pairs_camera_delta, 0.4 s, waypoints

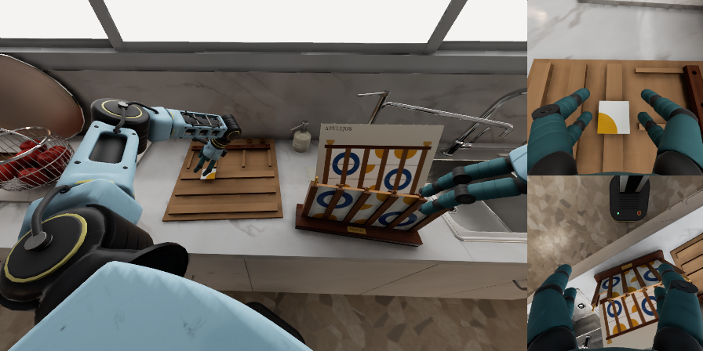R 306 60 246, 0 66 75, -85 -39 34, 112, tips 19 -66 131, 19 66 131, -19 66 131, -19 -66 131. L -253 -46 738, -61 53 58, -4 -76 65, 67, tips 18 42 131, 19 -42 131, -19 -41 131, -19 41 131. Base. Head 32 49. Camera 1532, 0 -66 -75

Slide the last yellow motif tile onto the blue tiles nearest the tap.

R: position x=+0 y=+0 z=+0 rotation rx=+0.0 ry=+0.0 rz=+0.0 index index_x=+0 index_y=+0 index_z=+0 middle middle_x=+0 middle_y=+0 middle_z=+0 | L: position x=+0 y=+14 z=+16 rotation rx=-0.2 ry=+0.3 rz=+0.4 grip=-1 thumb thumb_x=+0 thumb_y=+0 thumb_z=+0 index index_x=+0 index_y=+0 index_z=+0 middle middle_x=+0 middle_y=+0 middle_z=+0 ring ring_x=+0 ring_y=+0 ring_z=+0 | base forward=+0 left=+0 turn_left=+0.0
